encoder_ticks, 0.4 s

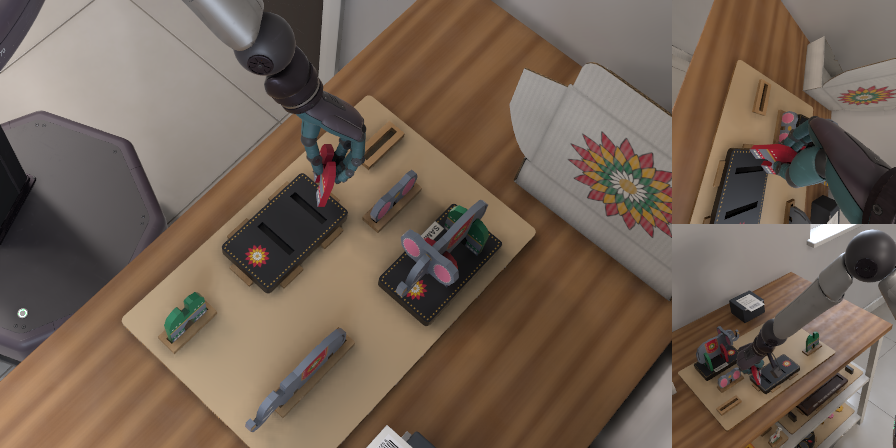R joints -6 42 -3 98 -14 7 -28, 616 7 107, 8 -46 -89, 80 55 -22, 5, tips 16 37 124, 20 58 125, 4 56 125, -13 54 122, -28 55 109. Torso joints 715. Camera 783 -616 1318, -9 41 -91, 94 33 5
1981,2524,2010,3168,1894,2129,1725,5,16,37,124,20,58,125,4,56,125,-13,54,122,-28,55,109,715

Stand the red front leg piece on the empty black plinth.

2347,2544,2358,3177,1798,2217,1409,0,15,49,120,21,52,123,4,55,125,-12,52,121,-28,55,109,715
